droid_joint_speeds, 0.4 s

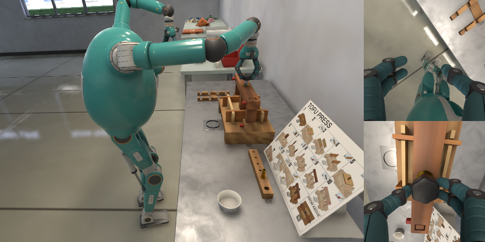R joints 93 46 -65 66 90 -98 49, 576 -191 1025, 0 0 -100, 99 -17 0, 38, tips 0 -28 145, 12 28 147, -12 27 146. L joints -4 126 20 125 -57 75 -20, 310 331 1070, 1 0 -100, 51 -86 0, 56, tips 0 37 146, 12 -36 147, -12 -36 146. Torso joints 482. Base. Camera 0 -1159 1418, 20 84 -51, 96 -26 -5

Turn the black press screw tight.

[-0.01, 0.00, 0.01, 0.02, -0.01, 0.01, 2.20, 0.82, 0.000, 0.000, 0.000, 0.000, 0.000, 0.000, 0.000, 0.000, 0.000, 0.01, 0.00, 0.00, 0.00, 0.00, 0.00, 0.00, 0.55, 0.000, 0.000, 0.000, 0.000, 0.000, 0.000, 0.000, 0.000, 0.000, -0.001, 0.000, 0.000, 0.000]
